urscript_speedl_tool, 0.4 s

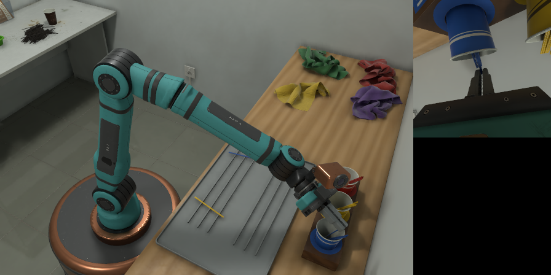R 366 833 566, 60 34 -72, 76 0 64, 5. Camera 977, 0 67 74, 100 0 0

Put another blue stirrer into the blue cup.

speedl(in_tool([-0.004, 0.003, -0.033, -0.01, -0.01, 0.02]), a=5)
rq_move(212)
